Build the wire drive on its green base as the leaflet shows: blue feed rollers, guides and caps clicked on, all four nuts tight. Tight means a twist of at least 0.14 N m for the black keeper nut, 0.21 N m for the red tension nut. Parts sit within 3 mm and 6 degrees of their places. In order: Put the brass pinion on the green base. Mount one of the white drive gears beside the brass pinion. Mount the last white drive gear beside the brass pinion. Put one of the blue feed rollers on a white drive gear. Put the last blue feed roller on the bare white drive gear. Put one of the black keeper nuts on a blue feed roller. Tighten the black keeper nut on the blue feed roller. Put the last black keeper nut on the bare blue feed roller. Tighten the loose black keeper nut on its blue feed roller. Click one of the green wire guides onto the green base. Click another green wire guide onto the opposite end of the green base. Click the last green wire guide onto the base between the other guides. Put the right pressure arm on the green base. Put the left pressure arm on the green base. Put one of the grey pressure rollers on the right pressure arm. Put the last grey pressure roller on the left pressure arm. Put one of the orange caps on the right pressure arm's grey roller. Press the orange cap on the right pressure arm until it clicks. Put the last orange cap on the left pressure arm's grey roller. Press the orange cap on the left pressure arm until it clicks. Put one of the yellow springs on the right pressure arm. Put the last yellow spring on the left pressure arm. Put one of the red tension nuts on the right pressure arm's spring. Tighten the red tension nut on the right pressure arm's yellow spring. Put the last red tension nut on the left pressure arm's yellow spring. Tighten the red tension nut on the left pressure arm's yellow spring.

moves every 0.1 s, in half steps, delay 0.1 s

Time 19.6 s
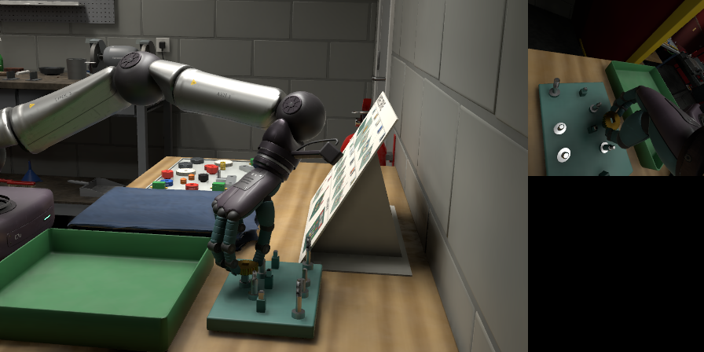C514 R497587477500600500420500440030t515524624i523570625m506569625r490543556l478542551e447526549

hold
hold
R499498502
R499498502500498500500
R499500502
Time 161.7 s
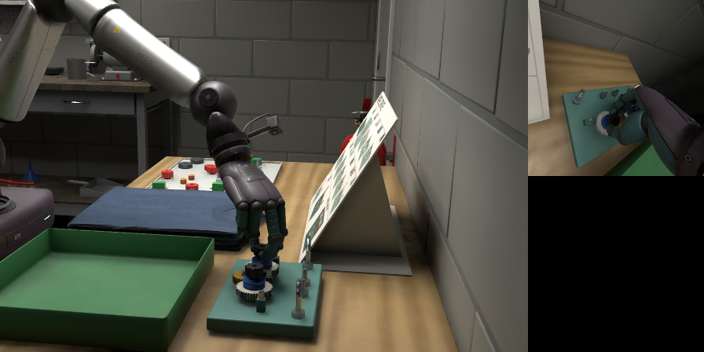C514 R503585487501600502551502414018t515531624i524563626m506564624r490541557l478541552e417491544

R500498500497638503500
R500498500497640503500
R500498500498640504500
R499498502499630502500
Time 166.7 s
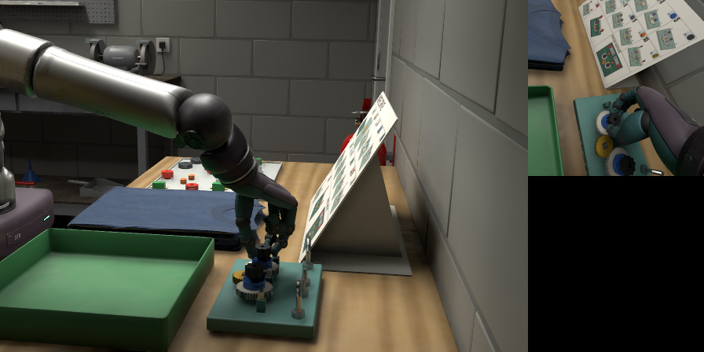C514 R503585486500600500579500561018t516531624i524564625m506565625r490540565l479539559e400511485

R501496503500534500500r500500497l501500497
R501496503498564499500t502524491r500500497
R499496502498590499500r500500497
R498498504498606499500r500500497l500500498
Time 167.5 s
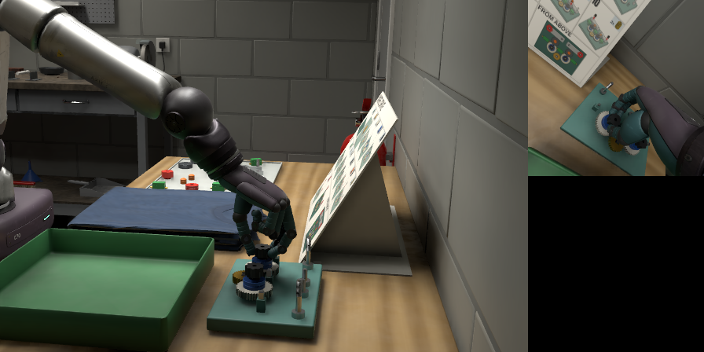C514 R503585487499600500599501487017t514531624i524562625m507564625r491540559l479539553e401492509

R497498501498592499500
R499498502498594499500m499488495r500501499l500501499
R499496502497598501500
R500496500497606501500e571534610
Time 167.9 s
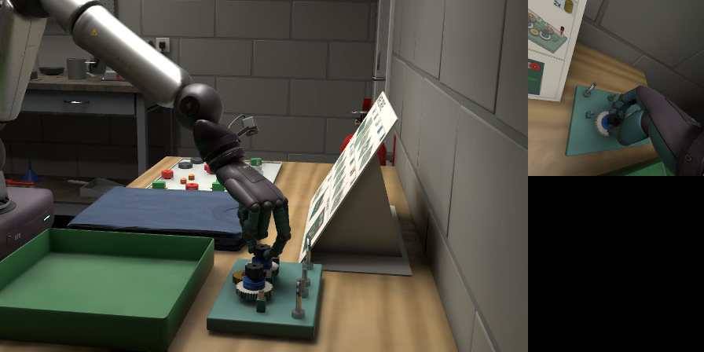C514 R503585487500600501578501437017t514532624i524562625m506564625r490541557l479540552e411488533

R500496500497612501500r500501499l500501499
R500496500497618501500
R500496500497616501500
R499496502498600504500t505525490r500502499
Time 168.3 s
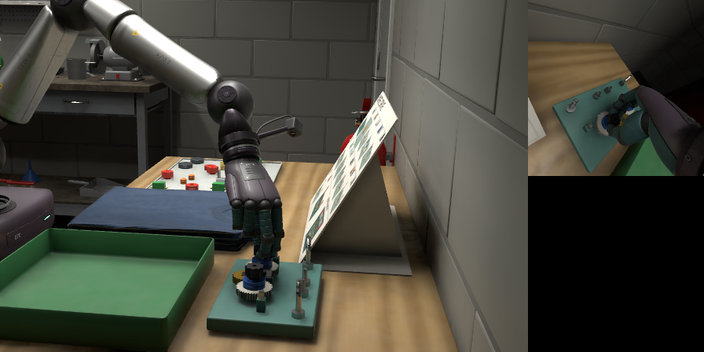C514 R504585487501600501526501403017t515531624i524562625m506564625r490542556l478542551e422494550

R499496502499580502500
R499498502499566502500
R497498501499562502500
R498498499501560503500
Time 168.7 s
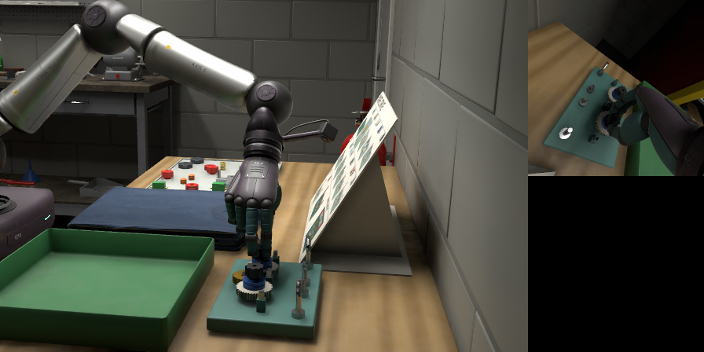C514 R504585487501600500474500403017t514532624i524562625m506564625r490543556l478542551e433505553

R498498499501560503500t508524491
R496496500502560501500
R496496500502560501500
R496496500502560501500
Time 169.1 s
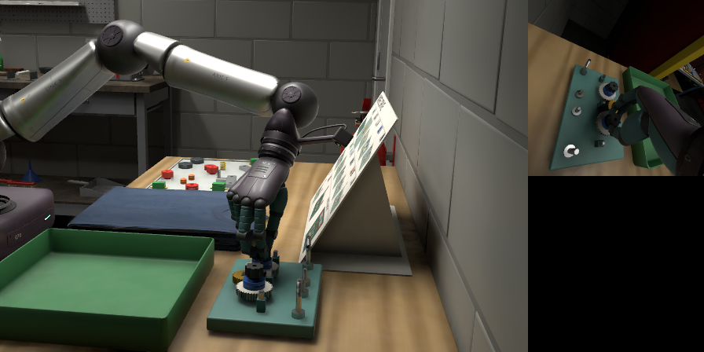C514 R504585487500600499442500418016t512532623i524562625m506564625r490543556l478542551e440514550

R497498501502558501500t511524491
R496498500500550500500
R495498502500538500500
R495498502500524500500t514524491i497489496m499486494
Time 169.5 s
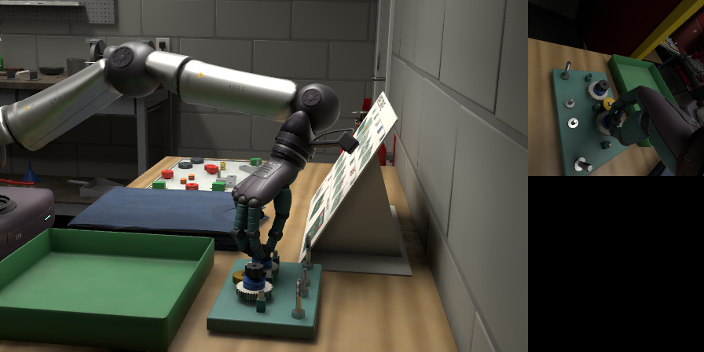C514 R504585486500600500419500441016t510532623i525561625m506565625r490543556l478542551e445523543

hold
Rt517525491m499485494
hold
hold
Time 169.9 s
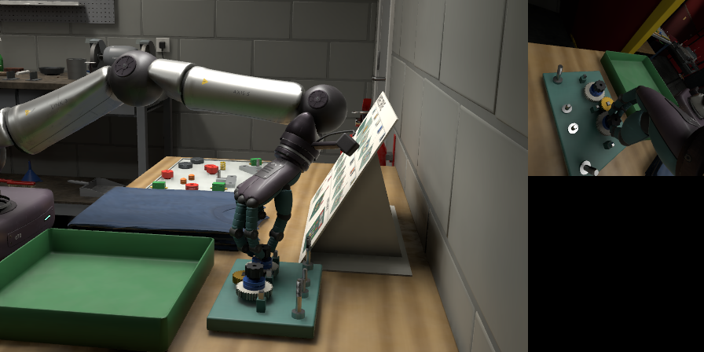C514 R504585486500600499414500449016t509532623i525561625m506565625r490543556l478542551e447526541

R494498504502492501500t513518494i497493497m499489496
R494496504502484501500t504505499i499498499m500497499
R494490504t500499500i500501500m500501500
R496482505500492500500t500497500i500503500m500504500
R497470512500496500500t500494500i500504500m500506500
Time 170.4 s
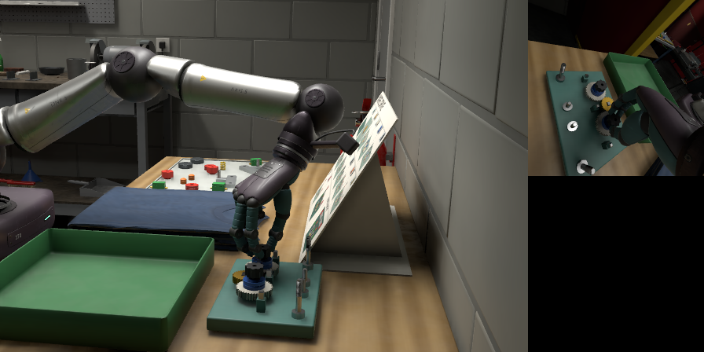C514 R504584487500600500417500444019t510531624i526563625m506565625r490543556l478542551e446524543

R496460524500494500500t503492500i499507500m500506500r500499502l500499501
R489462554500490500500t504494501i499506500m500502500r500498506l501498505
R482468584500486500500t504497500i498504500r500498504l500498504
R477478621500482500500t503500500i499500500r500498506l501498504
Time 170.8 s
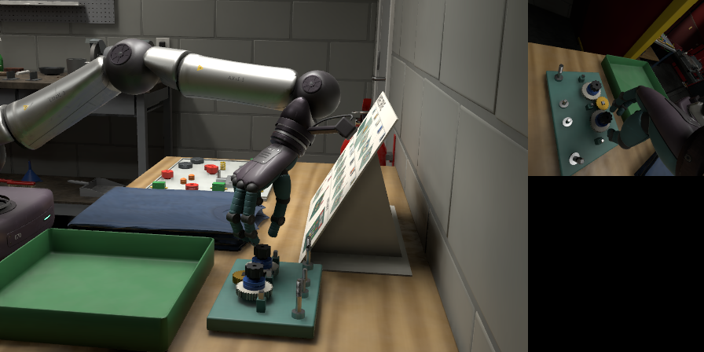C514 R503579490500600500419500441032t512523624i525570625m506571625r490542558l478541552e444520546

R473486644500478500500r500499505l500499505
R471492658500476500500
R469496663500474500500
R468498665502474501500r500500502
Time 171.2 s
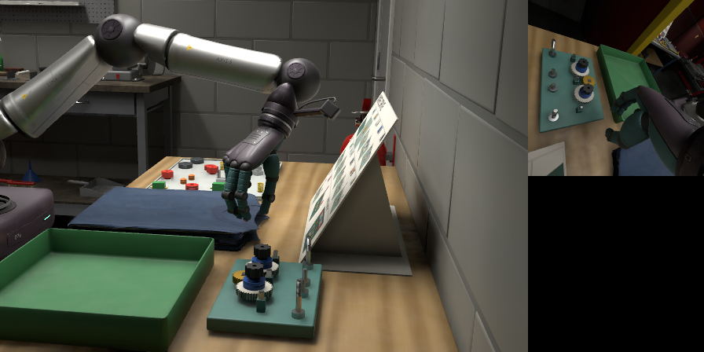C514 R500576513500600500427500432032t515523624i524570625m506571625r490540564l478539558e435509562

R468500665502474501500
R469502663502474501500
R469506663500474500500
R469506663500474500500
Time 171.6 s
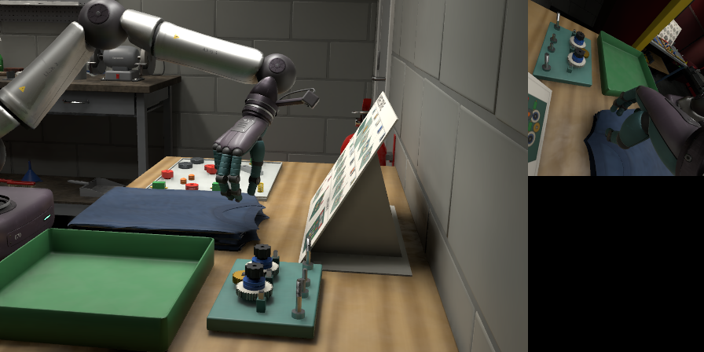C514 R494576541500600500438500421032t515523624i524570625m506571625r490540566l478539559e424502575

R469508663500476500500
R471508664502474501500
R471512664502474501500
R469514663502474501500
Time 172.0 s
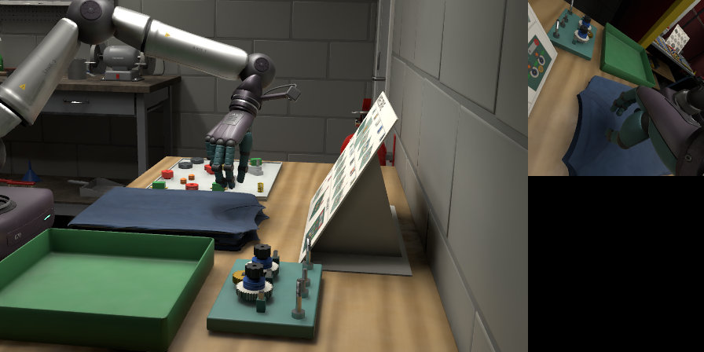C514 R489578569500600500451500413032t515523624i524570625m506571625r490540566l478539559e416501585

R469516663500474500500
R469518663500476500500
R470520662500476500500
R471522649502476501500
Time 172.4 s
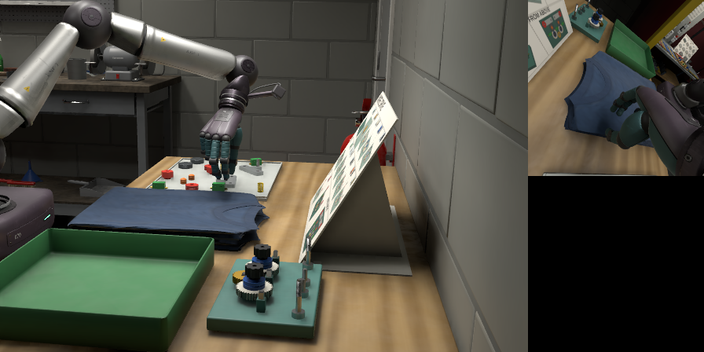C514 R485580597500600499465500406032t515523624i524570625m506571625r490540566l478539559e412504595

R473524635502478501500
R479524611502482501500
R483524589502486501500
R487524560501490498500
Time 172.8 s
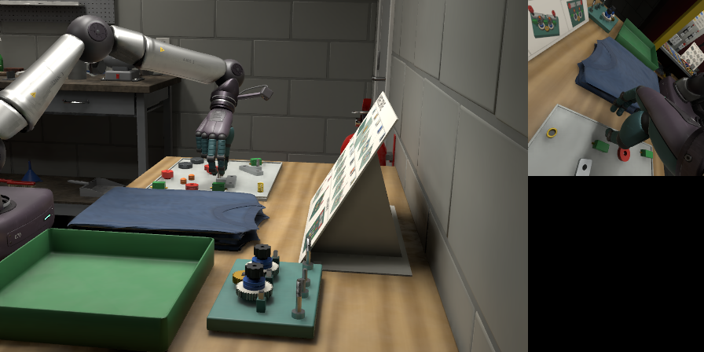C514 R480584621500600500477500403032t515523624i524570625m506571625r490540566l478539559e411512604

R490522537
R495518517
R498512505
hold
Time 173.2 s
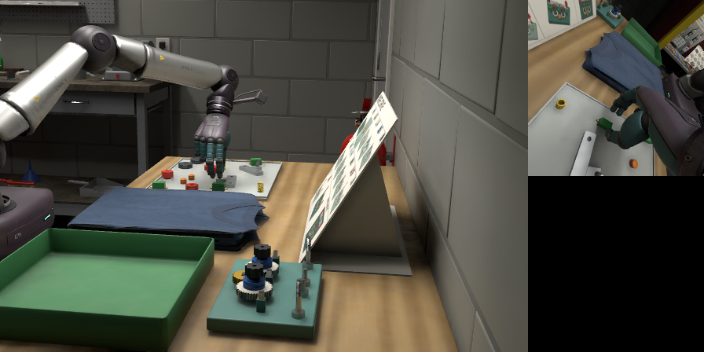C514 R479589629500600500481500402032t515523624i524570625m506571625r490540566l478539559e411516608

hold
hold
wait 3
R498498495
hold
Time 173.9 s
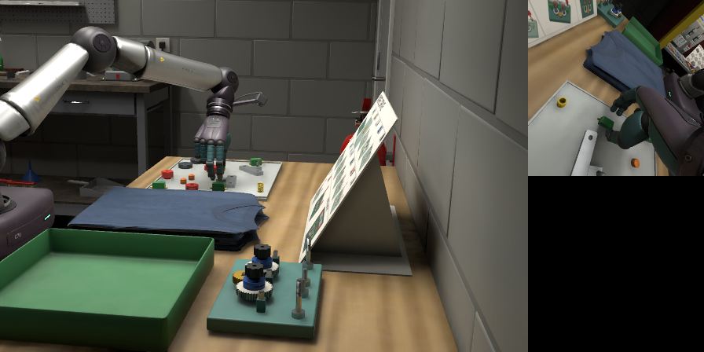C514 R479589630500600500481500402032t515523624i524570625m506571625r490540566l478539559e411517608

hold
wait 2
R498508499500498500500t500504500i500496500m500496500
R498518499
R498526499t500502500i500499500m500499500
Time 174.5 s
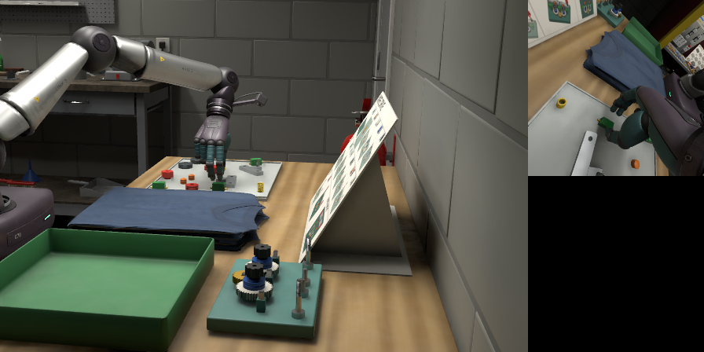C514 R479590629500600500481500402031t515524624i524569625m506570625r490540566l478539559e411516608

R497526497t501510498i499496499m500495498r500500498l501501499
R497522497t500503499i500498499m500497499r500500499l501500500
R497516497t501512497i499493499m500493498r500500498l501500498
R498508499t502517495i499490498m500491497r500500497l500500497
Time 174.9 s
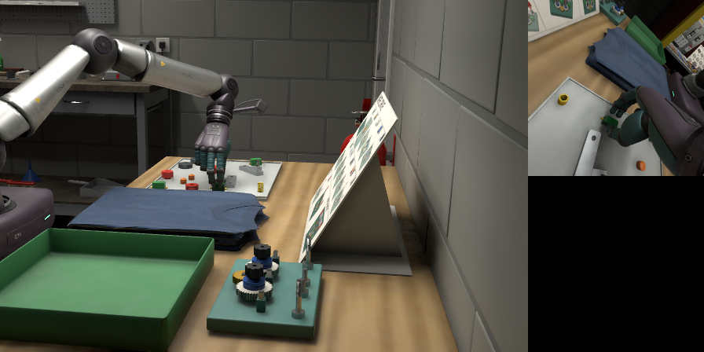C514 R479594629500600500482500402018t515532623i523565625m506565624r490540565l479539559e411518609

Rl501500497
Rt499491503i501505501m500505502r500500502l500500502
Rt499489503i501506501m500506502r500500502
Rt499488502i501506501m500507502
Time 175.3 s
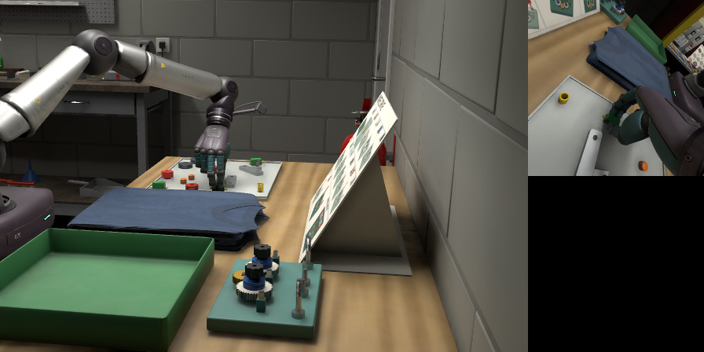C514 R479595629500600500482500402013t516535623i523562625m506562624r491540563l479539557e411518609

Rt500495501i500502501m500502501r500500501
Rt500508500i500495500m500495500
Rt500509500
Rt500509499i500493499m500494499
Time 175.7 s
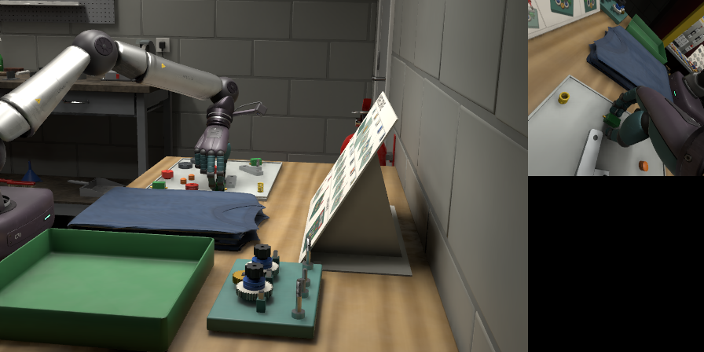C514 R479596629500600500482500402026t515526625i524567626m506567626r491540566l479539559e411518609

Rt500507500i500494500m500494500
Rt500502500i500495500m500495500
Rt501504498i499499499m500499499
Rt501509497i499498499m500498498r499500499l500500499
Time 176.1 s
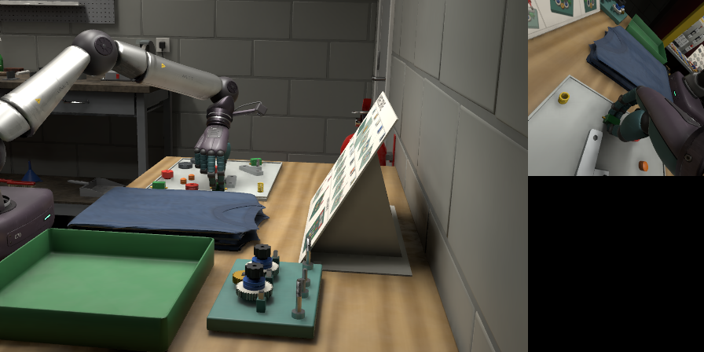C514 R479595629500600500482500402013t515533626i524560626m507561626r491540566l479539559e411518609

Rt502513495i499497498m500497497r500500497l500500497
R497494497l501500497
R497484497t501510497i499494498m499495498r500500497
R499472487502496501500r500500497l501501498
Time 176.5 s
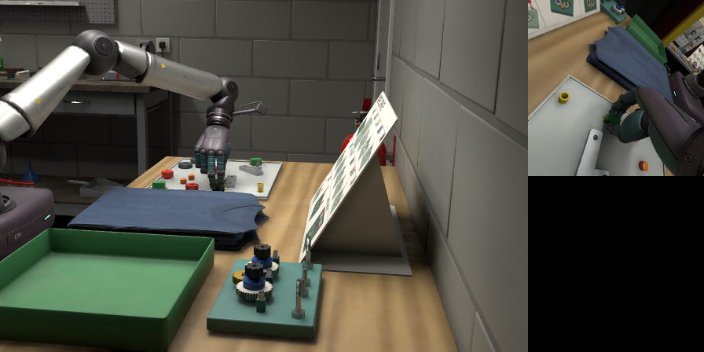C514 R479595629500600500482500402012t515535624i524562625m507562625r490540563l479539557e411518609

R505460469502490501500l500500498
R512456439500480500500r500500497l500500498
R517454411500470500500r500500497l500500498
R523458383500460500500e472420439
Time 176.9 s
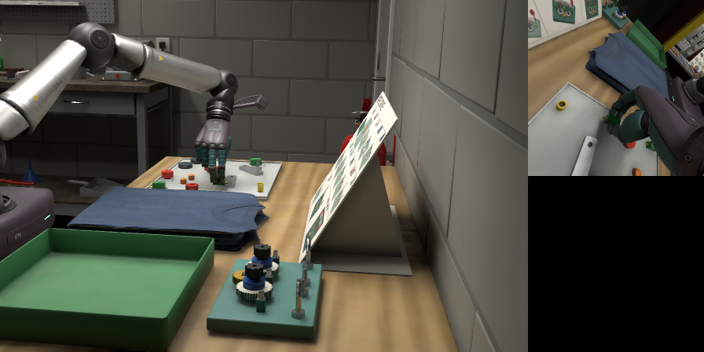C514 R480590625500600500487500401012t515534624i524561625m506561625r490540560l479539555e409513606

R529460360500452500500r500501498l500501498
R532466344498446499500
R533470337498444499500
R533474333498444499500t500510497r499501499l500501499
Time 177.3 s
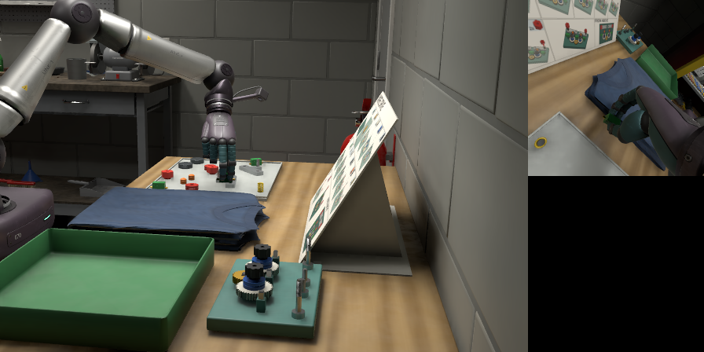C514 R485584603499600501513501401012t515534624i524561625m506561625r491541558l479540552e404499594

R534476331500442500500
R534480331500442500500
R534484331501442498500r500501499l500501499
R534486329499442497500
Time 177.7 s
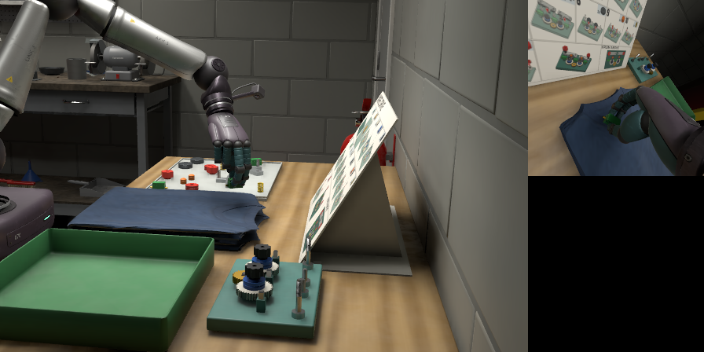C514 R491580575499600500545501411012t514534624i524561625m506561625r490541557l478541552e400488579

R536488330499442497500
R536490330499442497500
R535492334501444498500
R533494337501446498500
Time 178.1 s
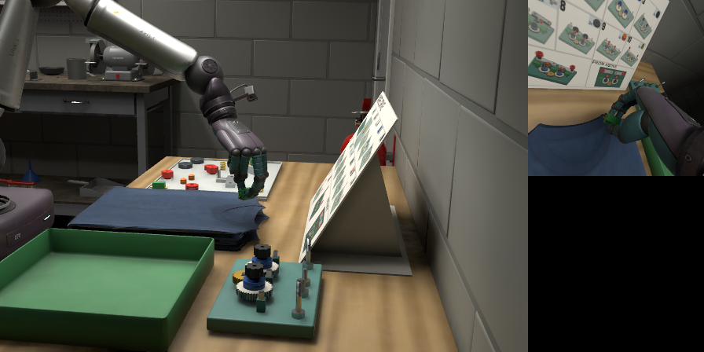C514 R497578547499600500572501431012t514534624i524561625m506561625r490542556l478542551e399483565

R533496342501448498500e526502398
R533498346499448497500e531510396
R532502354499450497500
R530506364500454496500
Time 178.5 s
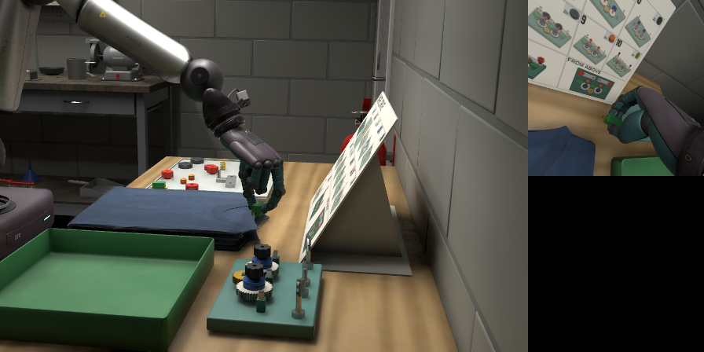C514 R503578521498600500590502456012t514534624i524561625m506561625r490542556l478542551e403483548

R524510382502462496500
R521514404502470496500
R514518434501478498500
R509520460501486498500
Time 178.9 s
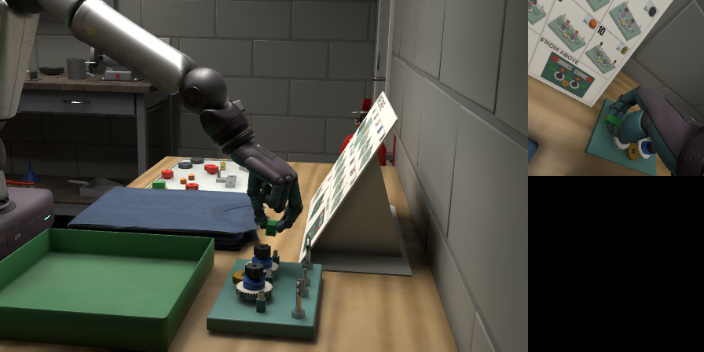C514 R508580501499600500598501479012t514534624i524561625m506561625r490542556l478542551e407487528

R502516481
R499512493
hold
hold
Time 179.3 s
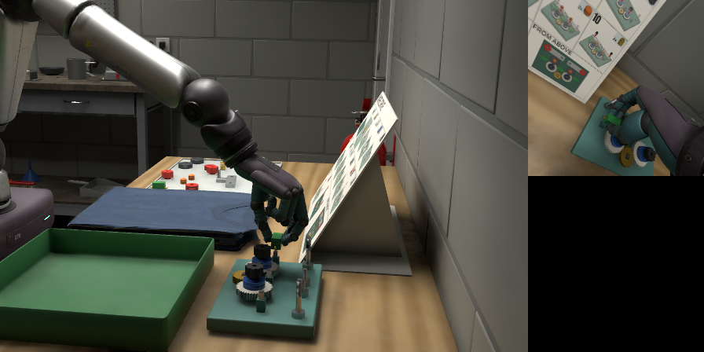C514 R509583495500600500599500485012t514534624i524561625m506561625r490542556l478542551e408489522

hold
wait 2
R499498502
R498500504
hold
